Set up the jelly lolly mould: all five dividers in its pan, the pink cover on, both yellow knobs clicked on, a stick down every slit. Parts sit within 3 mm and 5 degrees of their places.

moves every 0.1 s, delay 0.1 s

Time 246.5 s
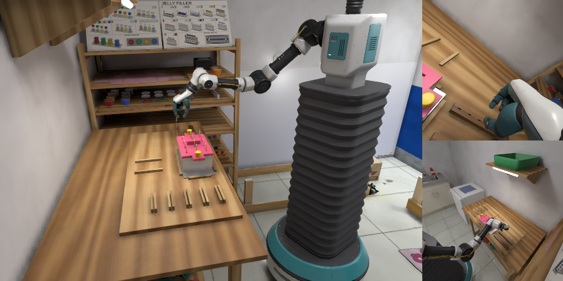C524 R460618607497600502401497484008t515530624i515563625m507544574r490540566l478539560e564580627

R483497558503498499500
R485498554503498499500
R487499547
R491502534502499500500
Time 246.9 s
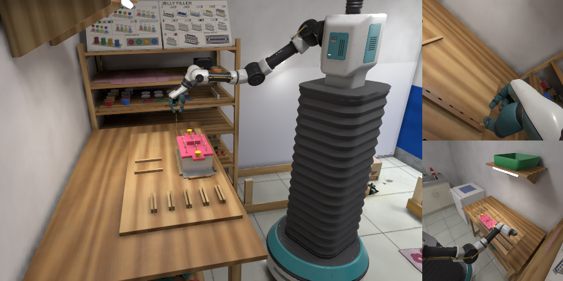C524 R452618630499600505402500481008t515530624i515563625m507544574r490540566l478539560e558572635

R495507521
R499508510
hold
hold
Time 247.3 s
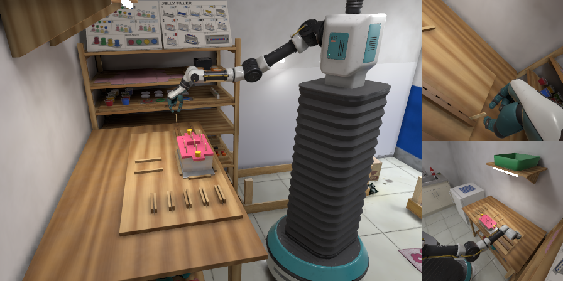C524 R450621638499600507402500480008t515530624i515563625m507544574r490540566l478539560e554567635

hold
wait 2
R502505499t500504500i500496500
R502512499
R502516498t500504500i500495500
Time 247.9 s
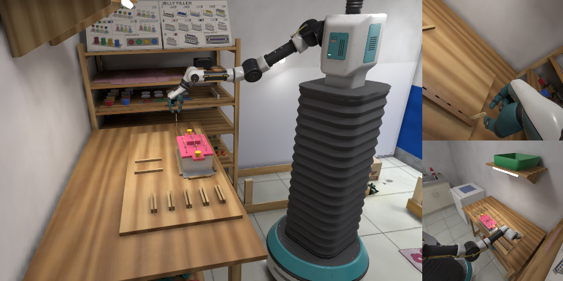C524 R450622638498600507402500480007t515531624i515563625m507544574r490540566l478539560e554567635

R502514499t500504500i501495500
R502508499t500504500i501495500
R503503499500501500500t500504500i501495500
Rt500504500i500495500
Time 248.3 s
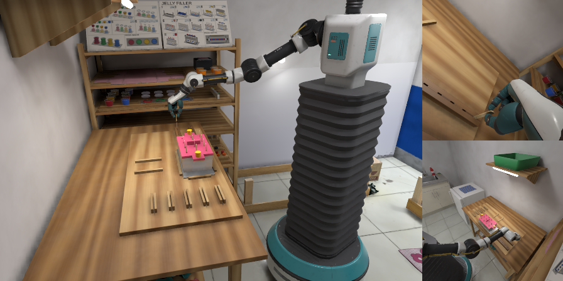C524 R450628637499600507402500480000t515535624i516557626m507544574r490540566l478539560e553566631

R503497500t500504500i500495500
Rt500504500
R503496500t500503499i501496498
R503491500t501507497i501493497m500500497r500500497l500500498
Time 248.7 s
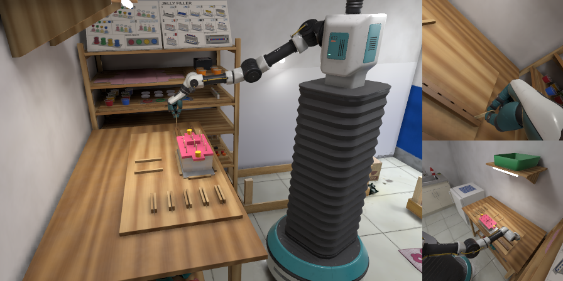C524 R450628637499600507402500481000t515539625i516553626m507544574r490540566l478539560e553566631

R502482500t501509496i501493497l501500497
R502471499t501514496i501492497m500500497r500500497
R503463497t501514497m500500497r500500497l501501497
R505462487m500500497r500500497
